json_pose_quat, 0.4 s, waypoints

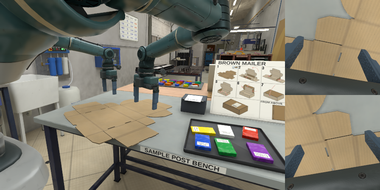R 498 -97 948, 1 3 -100, -39 -92 -3, 110. L 615 188 948, -1 -2 -100, -38 -92 2, 99. Base. Camera -108 -389 1157, 87 43 -25, 45 -89 0
{"right": {"position": [0.498, -0.097, 0.948], "rotation": [0.017, -0.980, 0.198, 0.000], "gripper": 0.110}, "left": {"position": [0.615, 0.188, 0.948], "rotation": [0.011, 0.981, -0.194, -0.003], "gripper": 0.099}, "base": [0.000, 0.000, 0.000]}

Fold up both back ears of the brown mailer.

{"right": {"position": [0.498, -0.097, 0.940], "gripper": 0.107}, "left": {"position": [0.615, 0.187, 0.940]}}
